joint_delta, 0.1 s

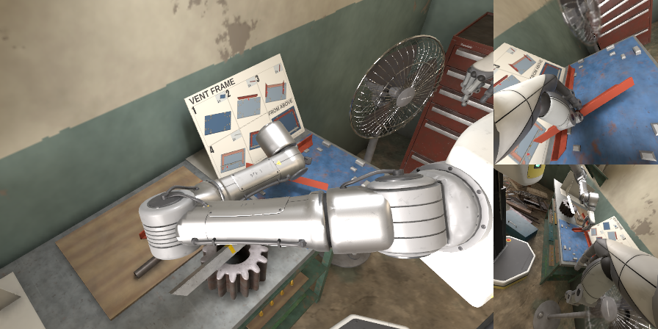R joints 108 128 -107 135 130 -63 -56, 346 -433 263, 0 0 -100, 31 95 0, 31, tips 13 18 134, 16 83 136, 7 47 80, -11 44 71. L joints 51 58 -73 130 40 -53 40, 523 101 82, 0 1 -100, -63 78 1, 0, tips 17 -44 134, 26 -57 135, 7 -58 135, -11 -47 61. Torso joints 781. Base. Camera -77 603 834, 63 -38 -68, -52 -86 0

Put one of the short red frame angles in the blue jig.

R500502501502500500501501t500499501i500500500m500500500r500500500 L525572462518623611315501t501480492i497512495m499510495r500501500 B500500500
